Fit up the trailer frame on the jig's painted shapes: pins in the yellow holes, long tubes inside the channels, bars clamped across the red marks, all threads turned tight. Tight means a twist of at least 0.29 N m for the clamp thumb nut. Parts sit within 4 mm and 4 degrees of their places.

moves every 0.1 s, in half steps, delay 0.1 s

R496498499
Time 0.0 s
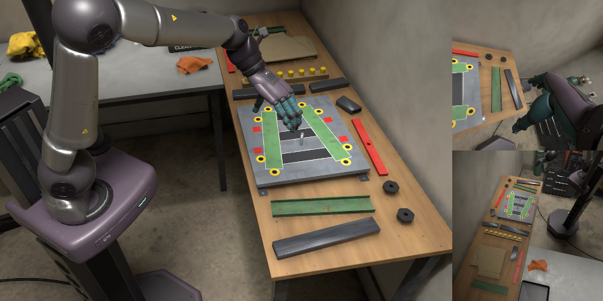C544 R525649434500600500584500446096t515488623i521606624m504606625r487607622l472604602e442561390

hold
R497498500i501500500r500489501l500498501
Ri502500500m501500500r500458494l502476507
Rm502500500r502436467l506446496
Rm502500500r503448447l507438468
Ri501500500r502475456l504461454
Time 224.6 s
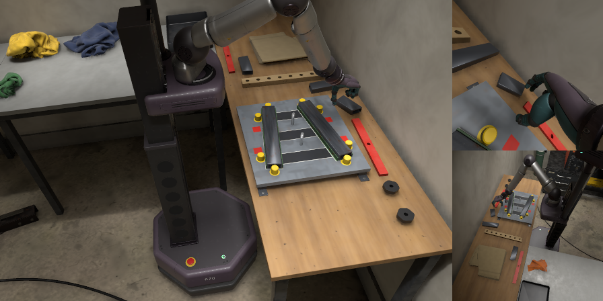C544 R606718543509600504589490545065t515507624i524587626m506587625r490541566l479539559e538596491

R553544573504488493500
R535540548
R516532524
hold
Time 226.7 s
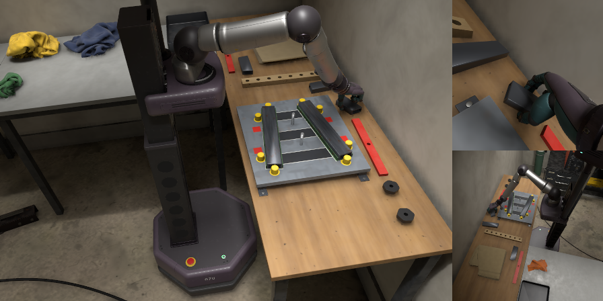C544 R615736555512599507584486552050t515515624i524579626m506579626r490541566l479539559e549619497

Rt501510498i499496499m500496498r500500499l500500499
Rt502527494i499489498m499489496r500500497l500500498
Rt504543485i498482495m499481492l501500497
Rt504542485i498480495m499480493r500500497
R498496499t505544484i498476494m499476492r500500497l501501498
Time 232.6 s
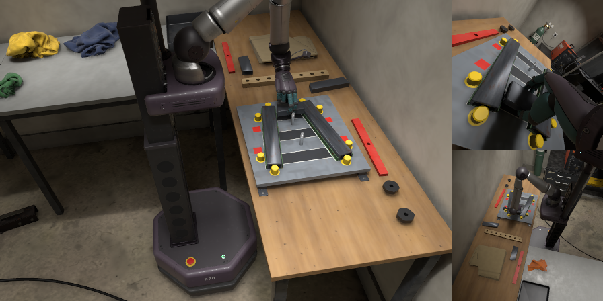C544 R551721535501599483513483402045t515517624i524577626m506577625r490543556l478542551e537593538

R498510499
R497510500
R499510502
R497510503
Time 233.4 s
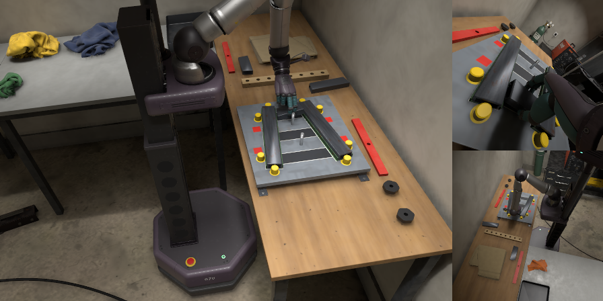C544 R551724536502599483512483402045t515517624i524577625m506577626r490543556l478542551e538596540

hold
R498496499
hold
hold
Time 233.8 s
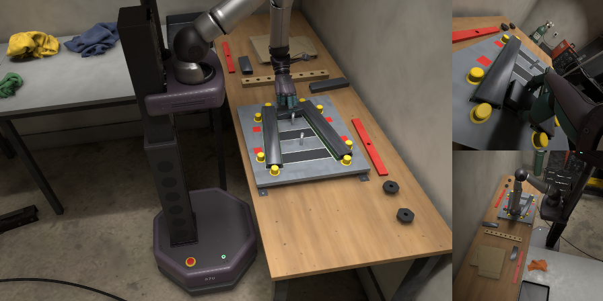C544 R551724536502599483512483402045t515517624i524577625m506577626r490543556l478542551e538596539

hold
R497496497
R497496495
R497498495
R497502497
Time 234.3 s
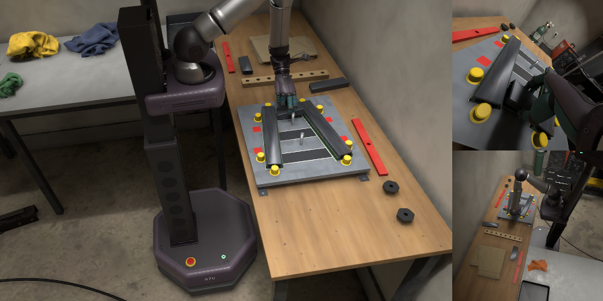C544 R551724536502599483512483402045t516517624i524577625m506577625r490543556l478542551e538596540

R497506503
R499508504t502535489
R500512503
R498496499
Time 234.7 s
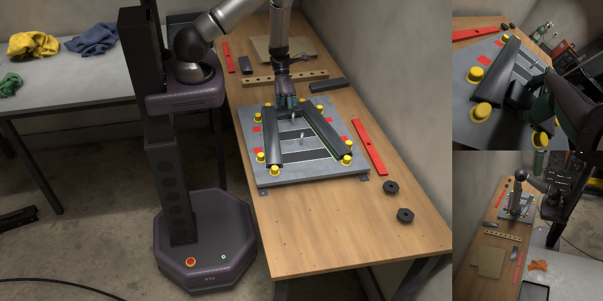C544 R551724536502599483512483402045t515518624i524578625m506578626r490543556l478542551e538596540

Ri498481496m500480494
hold
hold
hold
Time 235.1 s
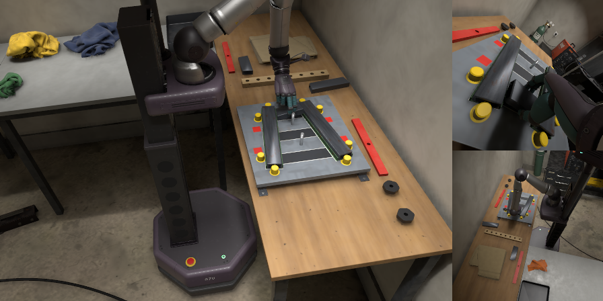C544 R551724536502599484512483402045t515518624i523578625m506578626r490543556l478542551e538596540

hold
R498498499t503536489i499481496
R498496496
hold
R498496493
R498500496
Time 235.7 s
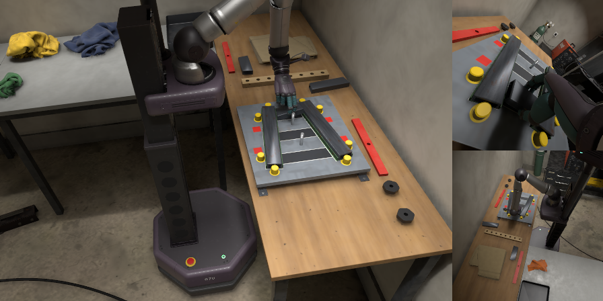C544 R551724536502599483512483402045t515518624i524577625m507578626r490543556l478542551e538596540

R498502499t503535489
R500506503
R500508503
R500510503
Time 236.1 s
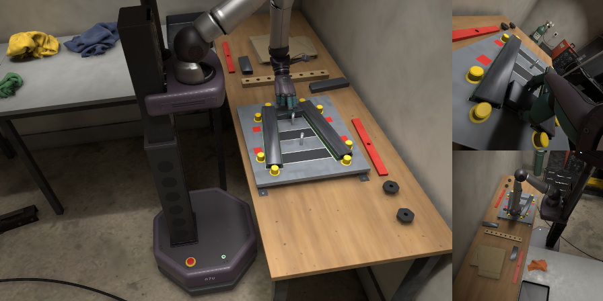C544 R551725536501599483512483402045t515517624i524577625m507578625r490543556l478542551e539597540

R500510500500498500500
hold
R498496499500500500500
hold
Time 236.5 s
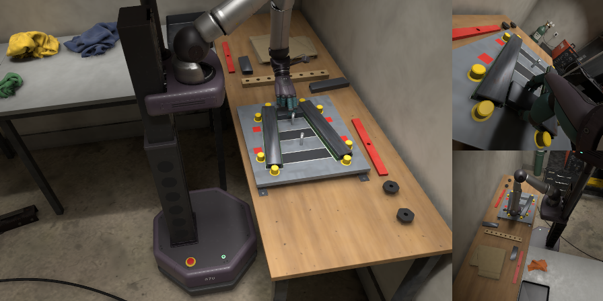C544 R551726536501599483513483402045t514518624i524577625m507578625r490543556l478542551e539598540

hold
hold
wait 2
R497500497t503527493i498486497m499486496
Rt501509499i499495500m500495499
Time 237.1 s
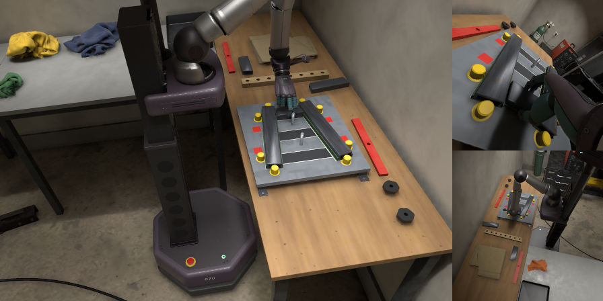C544 R551726536501599483513483402045t514517624i524577625m507577625r490543556l478542551e539598540

Rt500499500i500501500m500501500
Rt500497500i500503500m500503500
R498498499t500495500i500505500m500504500
Rt500494500i500505500m500504500r500498503l500500503
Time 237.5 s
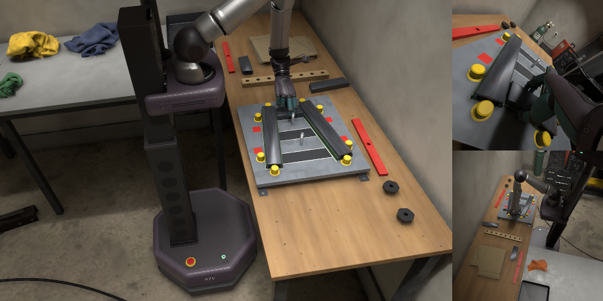C544 R551726536501599483513483402050t514515624i524580626m507580626r490543556l478542551e539598540

Rt500497500i500503500r500497504l500499503
Ri500499500m500499500r500499504l501498506
Rt501501500i500497500r500499507
R498498499t501501500l500500503
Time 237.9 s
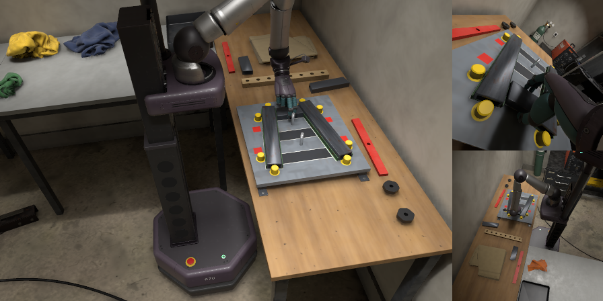C544 R551726536501599483513483402058t514511624i524584626m507583626r490541560l478540554e539598540

R498496499l500500502
R498488499t500501500r500500502l500500502
R497474497l501499502
R497446497
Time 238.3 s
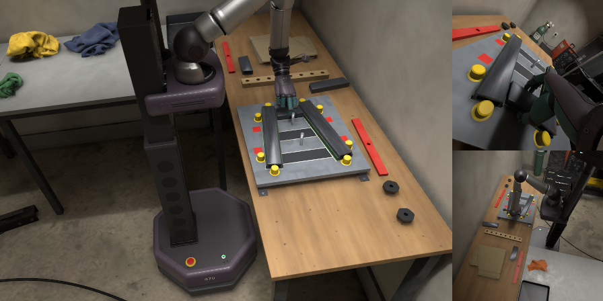C544 R551725536501599483513483402055t515512624i524581626m507582625r490540565l478540558e539597540

R497422500500498500500t500495500i500506500m500506500
R492416516500492500500
R483430536500484500500t500495500
R473462563500472500500
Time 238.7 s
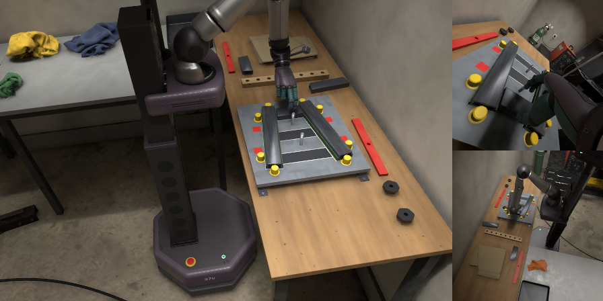C544 R551714537502599483514483402062t515509624i524585626m507586626r490540566l479539560e534588537

R466490584503464500500
R462510598503458500500
R458518603503456500500
R457520605502454501500
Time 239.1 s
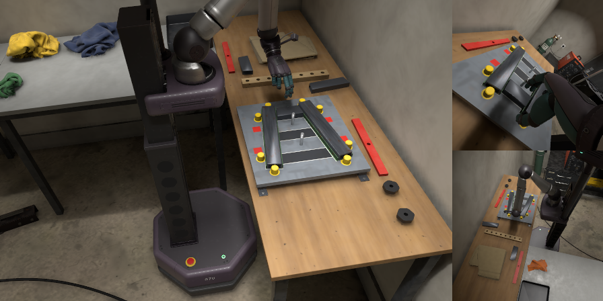C544 R546710550505599485532484407065t515507624i524587626m507587625r490540566l479539560e529586543

R457520605502454501500
R458520606503454503500
R458520606504456501500
R458518606504456501500
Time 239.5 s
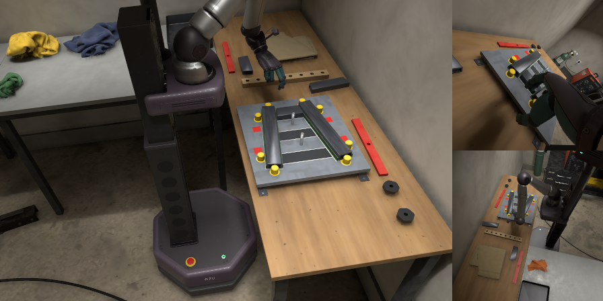C544 R539714569508599487557485419065t515507624i524587626m507587625r490540566l479539560e526590556

R458518603502454501500
R458518603502454501500
R457520605503454503500
R458520606503456503500
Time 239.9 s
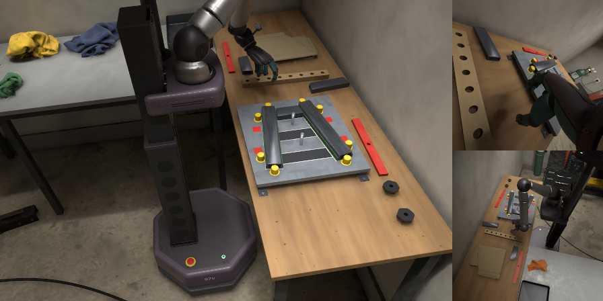C544 R532717588510599490577486437065t515507624i524587626m507587625r490540566l479539560e522595566

R460518604503454503500
R460518604503454503500
R458518606503454503500
R458518606502456501500
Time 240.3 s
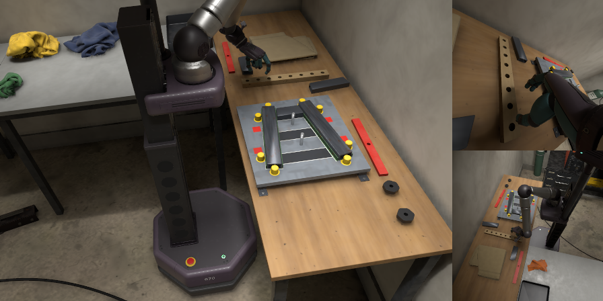C544 R525721607510599494591488460065t515507624i524587626m507587625r490540566l479539560e517600575

R458518606502454501500
R460518604502454501500
R461518603503454503500
R463518597502458504500
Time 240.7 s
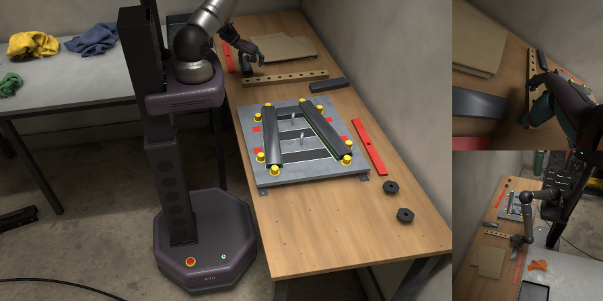C544 R518725626510599497599490487065t515507624i524587626m507587625r490540566l479539560e512605582

R465516588502462504500
R473510566502472501500
R481506544502480501500
R490502521
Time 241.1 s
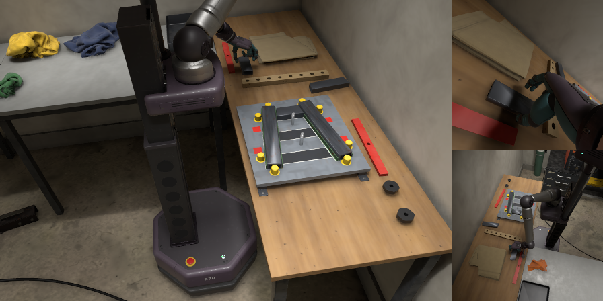C544 R512728642508600500599492510065t515507624i524587626m507587625r490540566l479539560e508610587

hold
R497498500
R498498499501500498500
hold
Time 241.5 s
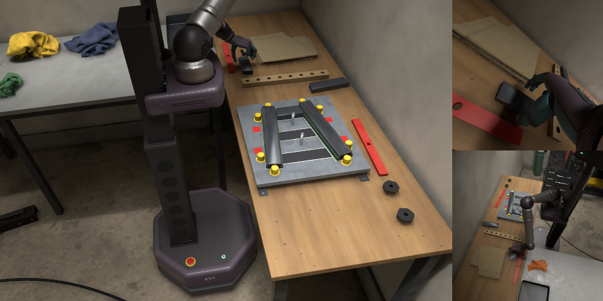C544 R511728645508600501599492514065t515507624i524587626m507587625r490540566l479539560e508611588

hold
R503506497
R505514497
R507526495500502500500
